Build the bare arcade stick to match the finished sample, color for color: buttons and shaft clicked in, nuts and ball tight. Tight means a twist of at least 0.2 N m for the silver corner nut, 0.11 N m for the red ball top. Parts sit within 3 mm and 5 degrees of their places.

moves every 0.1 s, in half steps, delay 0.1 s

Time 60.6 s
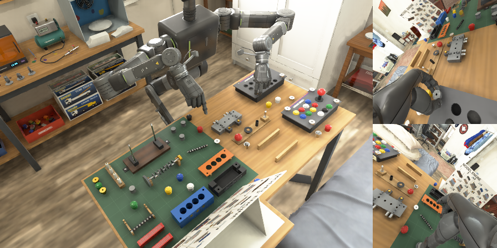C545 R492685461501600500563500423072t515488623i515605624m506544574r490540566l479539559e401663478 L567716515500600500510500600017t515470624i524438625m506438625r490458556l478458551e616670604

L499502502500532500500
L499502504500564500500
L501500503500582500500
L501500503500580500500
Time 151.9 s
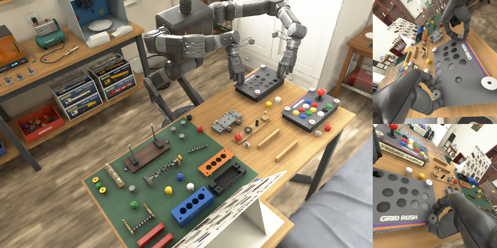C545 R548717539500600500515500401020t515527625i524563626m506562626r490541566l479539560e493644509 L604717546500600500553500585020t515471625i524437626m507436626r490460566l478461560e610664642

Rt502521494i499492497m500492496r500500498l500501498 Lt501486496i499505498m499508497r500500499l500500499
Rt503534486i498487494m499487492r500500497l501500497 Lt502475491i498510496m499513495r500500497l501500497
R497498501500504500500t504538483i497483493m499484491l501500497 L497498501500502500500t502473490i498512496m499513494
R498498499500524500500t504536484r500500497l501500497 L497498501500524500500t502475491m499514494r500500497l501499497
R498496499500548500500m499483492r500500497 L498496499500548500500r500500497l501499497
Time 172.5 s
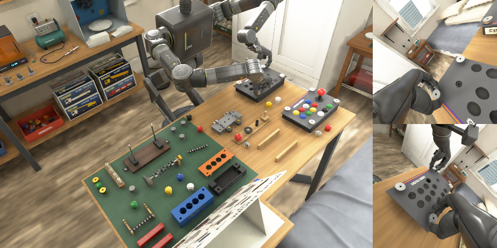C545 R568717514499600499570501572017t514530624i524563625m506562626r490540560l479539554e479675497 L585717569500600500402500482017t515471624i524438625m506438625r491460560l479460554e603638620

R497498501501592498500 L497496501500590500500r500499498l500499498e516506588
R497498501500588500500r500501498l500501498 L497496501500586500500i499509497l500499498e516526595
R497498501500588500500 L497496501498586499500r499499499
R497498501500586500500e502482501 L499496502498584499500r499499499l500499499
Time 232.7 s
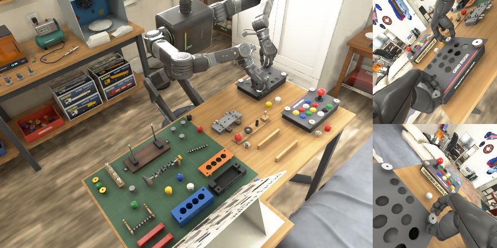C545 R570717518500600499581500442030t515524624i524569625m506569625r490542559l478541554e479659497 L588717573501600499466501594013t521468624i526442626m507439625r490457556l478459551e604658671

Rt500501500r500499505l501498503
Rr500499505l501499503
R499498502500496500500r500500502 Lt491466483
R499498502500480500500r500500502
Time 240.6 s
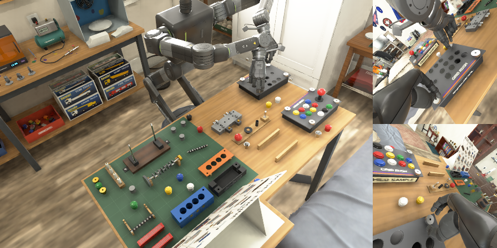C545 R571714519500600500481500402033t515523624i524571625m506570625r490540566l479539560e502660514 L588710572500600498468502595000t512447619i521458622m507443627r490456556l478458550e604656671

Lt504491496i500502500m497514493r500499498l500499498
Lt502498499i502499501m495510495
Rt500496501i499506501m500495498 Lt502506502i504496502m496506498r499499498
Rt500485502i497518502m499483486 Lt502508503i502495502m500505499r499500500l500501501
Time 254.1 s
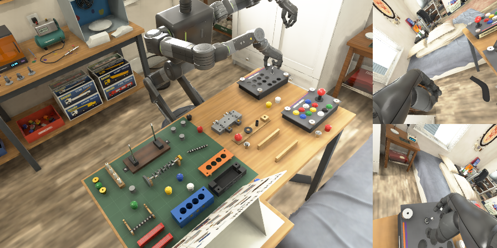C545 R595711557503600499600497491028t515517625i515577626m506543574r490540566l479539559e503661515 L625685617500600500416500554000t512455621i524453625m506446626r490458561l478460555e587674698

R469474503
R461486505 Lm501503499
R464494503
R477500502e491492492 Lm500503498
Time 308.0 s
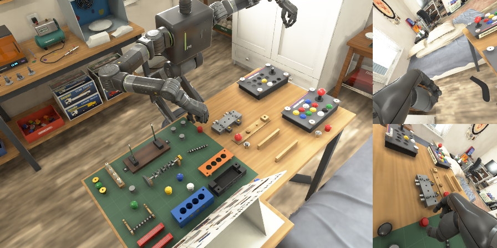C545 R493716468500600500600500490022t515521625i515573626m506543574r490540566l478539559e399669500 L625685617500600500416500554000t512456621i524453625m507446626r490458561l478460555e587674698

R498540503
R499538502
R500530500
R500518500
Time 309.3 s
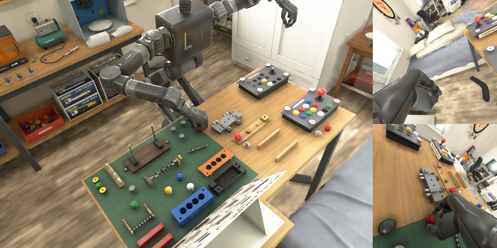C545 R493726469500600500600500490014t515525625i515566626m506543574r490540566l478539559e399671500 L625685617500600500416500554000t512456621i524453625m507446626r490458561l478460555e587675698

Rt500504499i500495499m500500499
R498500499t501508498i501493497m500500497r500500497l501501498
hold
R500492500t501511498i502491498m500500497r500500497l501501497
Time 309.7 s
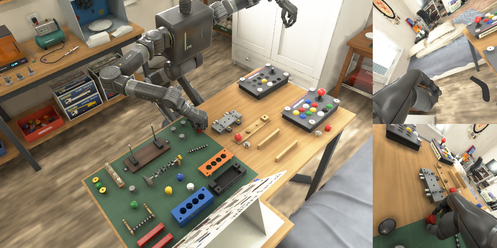C545 R493726469500600500600500490013t515526625i515564626m506543573r490540565l479539559e399671500 L625685617500600500416500554000t512456621i524453625m507446626r490458561l478460555e587675698

R501478503i501491498m500500497r500500497
R511462512500496500500m500500497l500500498
R525450527500494500500i501490497m500500497r500500497l500500498
R543446541500494500500
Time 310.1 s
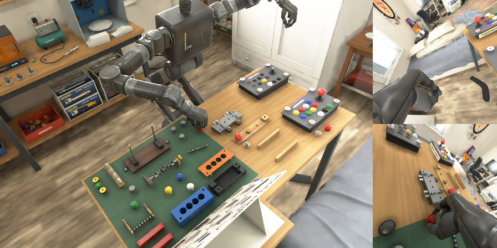C545 R494723469500600500600500491012t515527625i515564626m506544569r491540561l479540556e399670500 L625685617500600500416500554000t512456621i524453625m507446626r490458561l478460555e587675698

R554452553500494500500m500500497r499501498l500501498e531484482
R562462561500494500500
R565468565500494500500
R565476565500494500500i501491498m500501498r500501499l500501499
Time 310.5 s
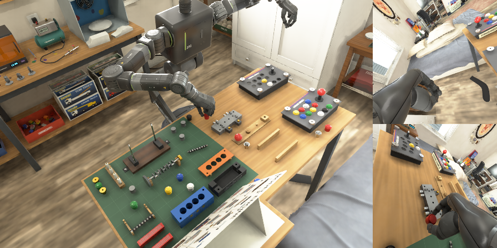C545 R504713479500600500600500496012t515526625i515564626m506544566r490541559l479541553e405668497 L625684617500600500416500554000t512456621i524453625m507446626r490458561l478460555e587674698

R567478565500494500500
R568482567500494500500
R568484567500494500500e568488478
R568486567501494498500
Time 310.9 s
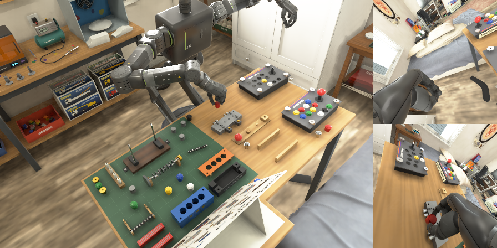C545 R518709493500600500600500500013t515527625i515564626m506545564r490542558l478542553e417667492 L625685617500600500416500554000t512456621i524453625m507446626r490458561l478460555e587674698

R566488566501494498500
R566488566500494500500
R567490569498494499500
R566494566498494499500e583488495
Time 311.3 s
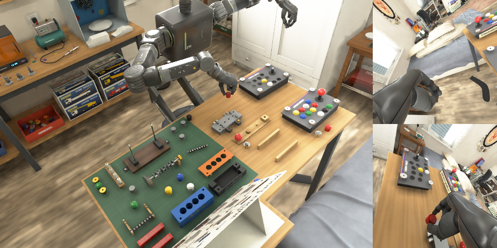C545 R532706507500600500600500504013t515527625i515564626m506545564r490542558l478542553e432665488 L625685617500600500416500554000t512456621i524453625m507446626r490458561l478460555e587674698

R566496566501494498500
R566496566501494498500
R565498568501494498500
R565502568498494499500
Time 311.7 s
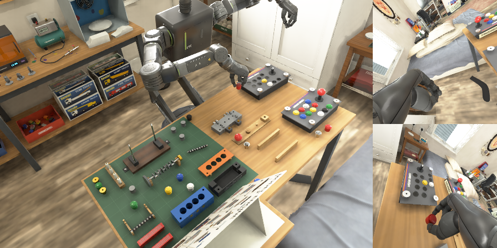C545 R547706520500600500600500508013t515527625i515564626m506545564r490542558l478542553e450664488 L625685617500600500416500554000t512456621i524453625m507446626r490458561l478460555e587674698

R566504566500494500500e590494520
R565508565500494500500e585494524
R561510563
R549514552499496497500
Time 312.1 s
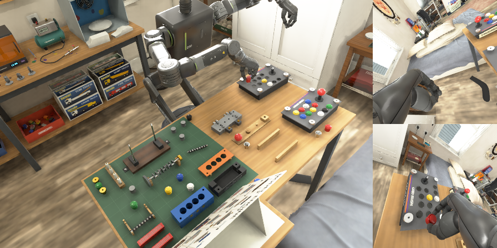C545 R561707534499600500599501513013t515527625i515564626m506545564r490542558l478542553e468663492 L625685617500600500416500554000t512456621i524453625m507446626r490458561l478460555e587674698

R535514538499494497500
R520510521
R506502509t500509498
R499498502
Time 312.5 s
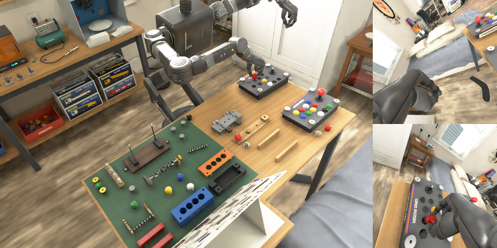C545 R569710542500600500599500516013t515527625i515564626m506545564r490542558l478542553e478664496 L625685617500600500416500554000t512456621i524453625m507446626r490458561l478460555e587674698

hold
hold
R497498501500498500500
R497500501
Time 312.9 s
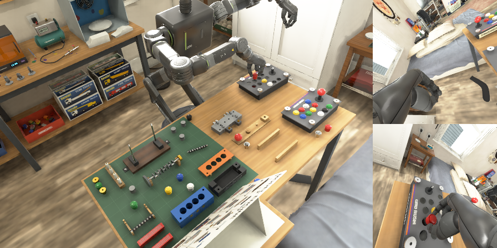C545 R569710543500600500599500516013t515527625i515564626m506545564r490542558l478542553e478665496 L625685617500600500416500554000t512456621i524453625m507446626r490458561l478460555e587674698

R497506501
R497516501502500501500
R496518502
R497516501
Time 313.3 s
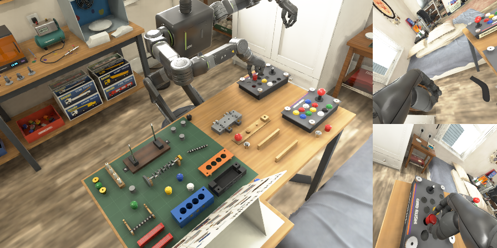C545 R569712543500600500599500517013t515527625i515564626m506545564r490542558l478542553e478666496 L625685617500600500416500554000t512456621i524453625m507446626r490458561l478460555e587674698

R497514501
R497512501
R497510501
R497508501
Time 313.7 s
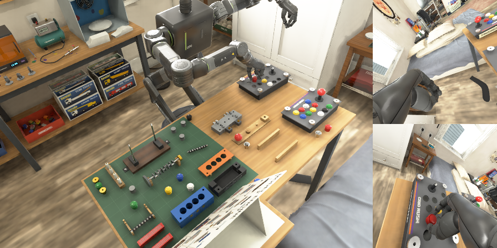C545 R569715543499600500599500517013t515527625i515564626m506545564r490542558l478542553e478668496 L625685617500600500416500554000t512456621i524453625m507446626r490458561l478460555e587674698

hold
R497502501
hold
hold
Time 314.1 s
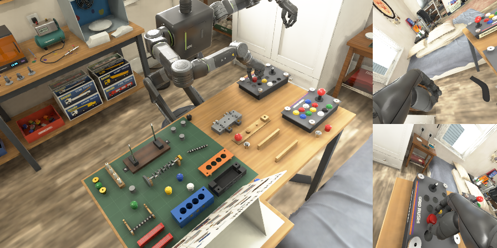C545 R569717543499600500599500517012t514527625i515565626m506545564r490542558l478542553e478669496 L625685618500600500416500554000t512456621i524453625m507446626r490458561l478460555e587674698

hold
hold
hold
R496496499
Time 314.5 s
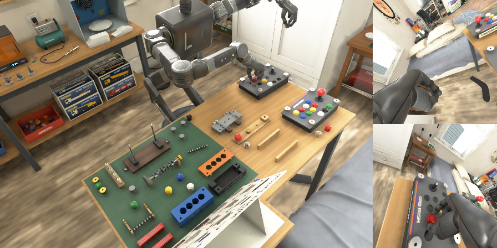C545 R569717543499600500599500517012t514527625i515565626m506545564r490542558l478542553e478669496 L625685617500600500416500554000t512456621i524453625m507446626r490458561l478460555e587674698

hold
R496496499
hold
hold
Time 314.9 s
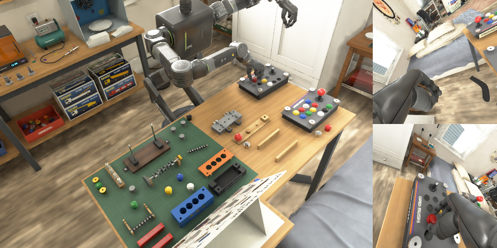C545 R569717543500600500599500517012t514527625i515565626m506545564r490542558l478542553e478669496 L625685617500600500416500554000t512456621i524453625m507446626r490458561l478460555e587674698

Rt501505499i501495499
Rt500501500i500499500
Rt500499500i500501500
Rt500498500i500501500
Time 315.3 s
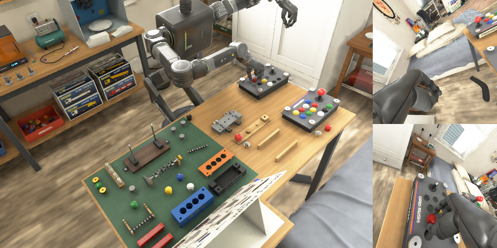C545 R569716543500600500599500517014t514526625i515566626m506545564r490542558l478542553e478669496 L625685617500600500416500554000t512456621i524453625m507446626r490458561l478460555e587674698

Rt500497500i500502500
Rt500496500i500504500m500500501
Ri500505499m500501503r500500502l500499502
Rt501499500m500501504l501497503
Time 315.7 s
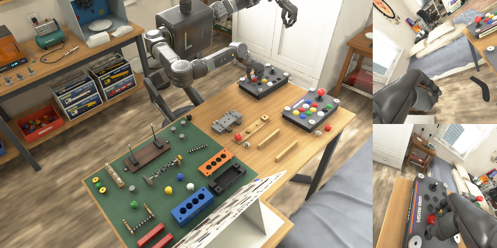C545 R569716543499600500599500517019t514523625i515569626m506545565r490542558l478542553e478669496 L625685617500600500416500554000t512456621i524453625m507446626r490458561l478460555e587674698

Rm500499507r500499506l501498504
Ri500499500m500498506l500500502
R498492499499500502500i500499500r500499505l500500502
R498482499499500504500m500500502r500500502l500500502
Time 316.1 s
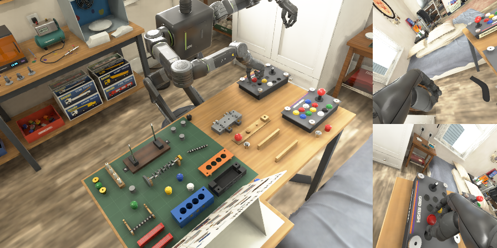C545 R569716543499600500599501517020t515523625i515571625m506543572r490541564l478540557e478669496 L625685617500600500416500554000t512456621i524453625m507446626r490458561l478460555e587674698

R496474499498500513500m500500502r500500502
R490474501497500522500l500500502
R484476499495500525500e526460515
R476484496495498528500l501500501
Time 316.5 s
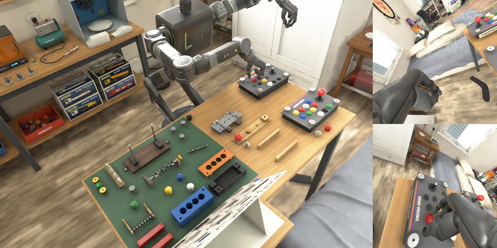C545 R568712543488599499598512516019t515523625i515571625m506543574r490541566l478539559e481664497 L625685617500600500416500554000t512456621i524453625m507446626r490458561l478460555e587674698

R475496495497498522500
R482510498498500511500
R488518499
R496520499
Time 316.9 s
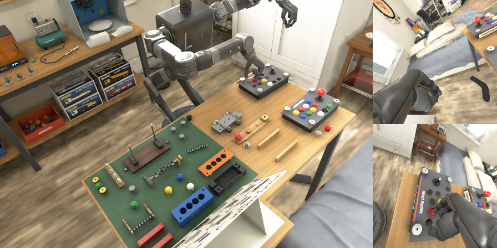C545 R563712542476597497596524516019t515523625i515571625m506543574r490541566l479539560e484660499 L625685617500600500416500554000t512456621i524453625m507446626r490458561l478460555e587674698

R497516501
R497516501
R496514499
Ri500503501
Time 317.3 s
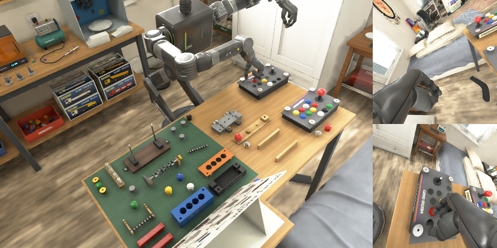C545 R564714542478597497596523516018t515523625i515568624m506543574r490541566l479539560e483662499 L625685618500600500416500554000t512456621i524453625m507446626r490458561l478460555e587674698

Ri500504501
Ri499505502
Ri499506502
R493510500t500499500i499508502
R494498498i500509501
R491486496i500510501
R474480485500504500500
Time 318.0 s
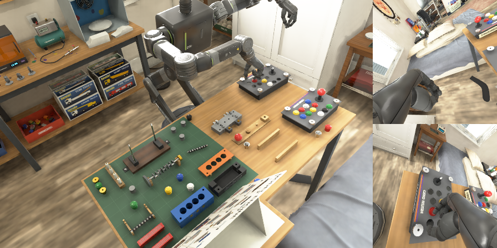C545 R563714542477597497596523516019t515522625i515570625m506543574r490541566l479539560e483662498 L625685618500600500416500554000t512456621i524453625m507446626r490458561l478460555e587674698

R451476472501506496500i499502500
R426482455502506494500i500497499e418490464
R411486445502508494500i500495499
R404492442502508494500
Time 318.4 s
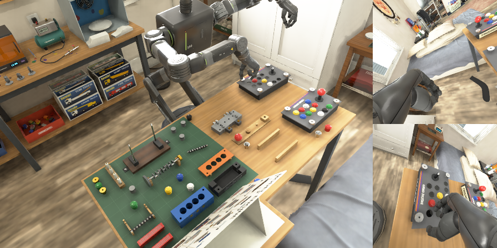C545 R555710537479598498597521514023t515522625i515576626m506543574r490541566l479539560e473660494 L625685617500600500416500554000t512456621i524453625m507446626r490458561l478460555e587674698

R404496442500508493500
R405498441500506493500
R405498441501506496500e380506492
R404500442501506496500e376504501
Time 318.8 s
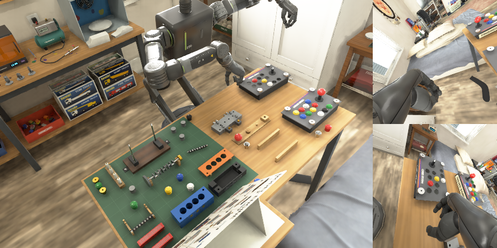C545 R536710525485599499598515508021t515522625i515573625m506543574r490541566l479539560e449662488 L625685617500600500416500554000t512456621i524453625m507446626r490458561l478460555e587674698

R404500442502508494500
R404502442502508494500 Lt500501500
R405504441499508494500
R405506441499506494500
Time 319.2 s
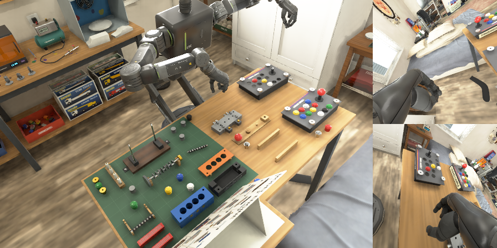C545 R517710513489599500599511503021t515522625i515573625m506543574r490541566l479539560e423664490 L625685617500600500416500554000t512456621i524453625m507446626r490458561l478460555e587674698

R405506441500506493500 Lt500500501
R407508442502508494500
R407508442501508496500
R413510446499508494500
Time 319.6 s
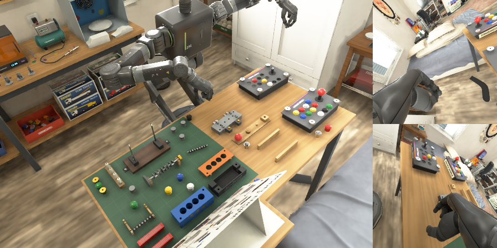C545 R498711501494600501600506498021t515522625i515573625m506543574r490541566l479539560e399666500 L625685618500600500416500554000t512456621i524453625m507446626r490458561l478460555e587674698

R425512454499508494500
R444512465499508494500
R462508474499506494500
R482504488 Lt501501500
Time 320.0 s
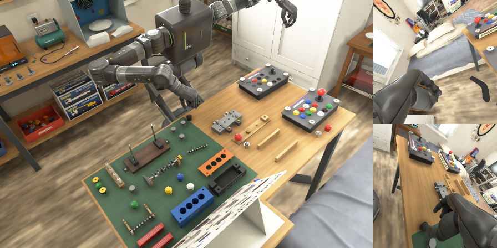C545 R483714492498600500600502492021t515522625i515573625m506543574r490541566l479539560e385666511 L625685618500600500416500554000t512455621i524452625m507446626r490458561l478460555e587674698

R493502496
hold
hold
hold
hold
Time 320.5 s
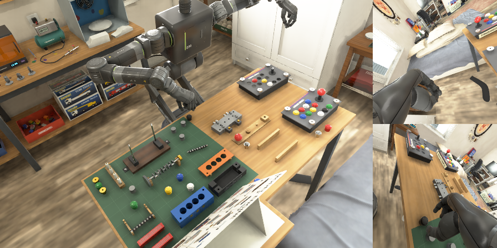C545 R480714490500600500600500491021t515522625i515573625m506543574r490541566l479539560e382666514 L625685618500600500416500554000t512456621i524452625m507446626r490458561l478460555e587674698

hold
R503500499
hold
R503500499
hold
R500500500
hold
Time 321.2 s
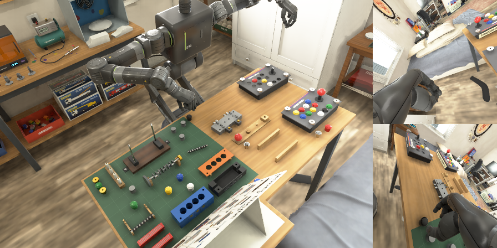C545 R481715490500600500600500491021t515522625i515573625m506543574r490541566l479539560e383666513 L625685618500600500416500554000t512456621i524452625m507446626r490458561l478460555e587674698

R500506500
R500518500501502498500
R499530502
R497540501
R499542502
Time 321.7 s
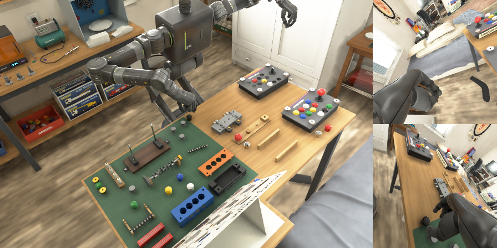C545 R481718490500600500600500490021t515522625i515573625m506543574r490541566l479539560e383667513 L625685618500600500416500554000t512456621i524452625m507446626r490458561l478460555e587674698

R500538500
R500526500
R500516500
R500508500
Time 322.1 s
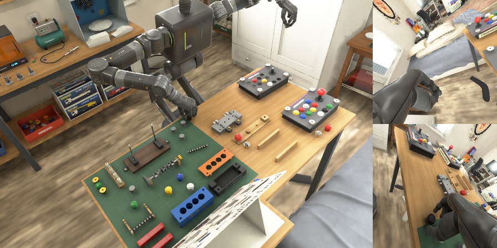C545 R481726490500600500600500490021t515522625i515573625m506543574r490541566l479539560e383667513 L625685618500600500416500554000t512456621i524452625m507446626r490458561l478460555e587674698

hold
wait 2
Rt500506499i500496500
hold
Rt500505500i500496500
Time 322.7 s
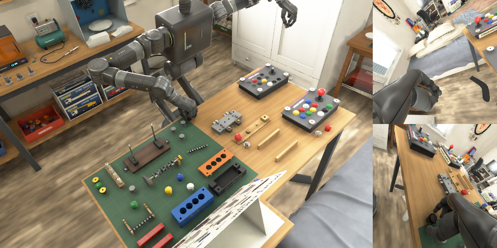C545 R481727491500600500600500490020t515523625i515572625m506543574r490541566l479539560e383667513 L625685618500600500416500554000t512456621i524452625m507446626r490458561l478460555e587674698

Rt500503500i500496500
Rt500503500i500496500
Rt500501500i499500500
Rt500504499i500496499m500500499r500500499l500500499
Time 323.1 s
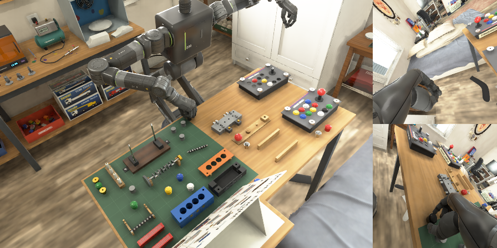C545 R481727491500600500600500490013t515527624i515568626m506543574r490541566l479539560e383667513 L625685618500600500416500554000t512456621i524452625m507446626r490458561l478460555e587674698

Rt501507498i501493498m500500497r500500497l500500497
R501492498
R504480501500502500500i501493499m500500497r500500497l501500497
R517468507500504500500t500506499m500500497r500500497
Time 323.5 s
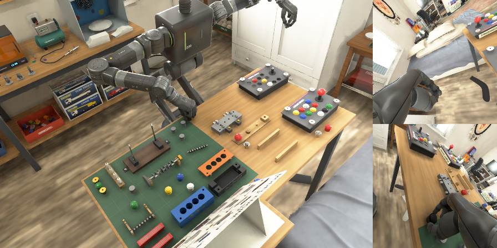C545 R481726490500600500600500490011t515529624i515567625m507543572r490540564l479539557e383667513 L625685618500600500416500554000t512456621i524452625m507446626r490458561l478460555e587674698

R539462517500504500500m500500497r500500497l500500498 Lm500503499
R561460524500504500500m500500497r500500497l500500498
R574464530500504500500e557500451
R581466533500506500500m500500497r500501498l500501498e567494446
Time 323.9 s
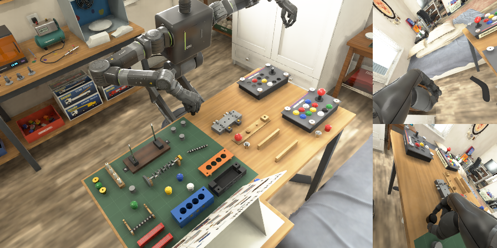C545 R488719493500600500599500488011t515528624i515567625m507543568r490540560l479540554e387668509 L625685618500600500416500554000t512456621i524452625m507447626r490458561l478460555e587674698

R581470533500506500500e572492447
R585474535500506500500
R585476535m500501499r499501499l500501499
R585476535501504498500
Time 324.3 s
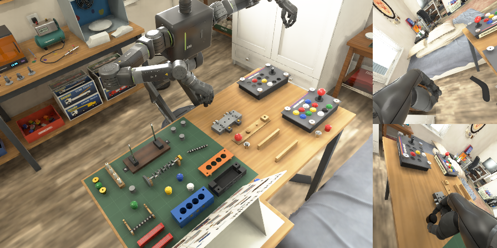C545 R504713500500600500599500484011t515528624i515567625m507543565r490541558l479540553e402667498 L625685618500600500416500554000t512456621i524452625m507447626r490458561l478460555e587675698

R582478536501506498500
R584480537500506500500
R585482535500506500500
R585484535e605486484
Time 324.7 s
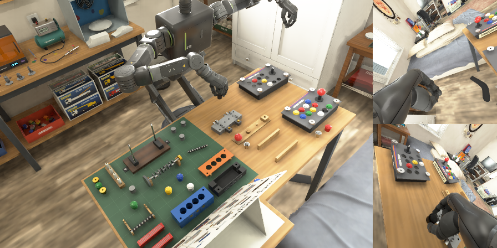C545 R522709508500600501598500480012t515528624i515567625m507544565r490542558l478541552e422665490 L625685617500600500416500554000t512456621i524452625m507447626r490458561l478460555e587674698

R582486536498504499500e600484490
R582486536498506499500e599482497
R582488536
R585488535501506498500
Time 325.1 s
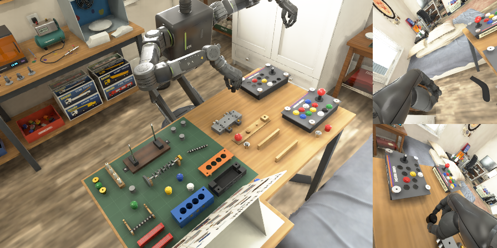C545 R539706515500600500597500477012t515528624i515567625m507544565r490542558l478541552e443662488 L625685617500600500416500554000t512456621i524452625m507447626r490458561l478460555e587674698

R585490535
R582492536498506499500
R582494536498506499500
R584496537e591492533
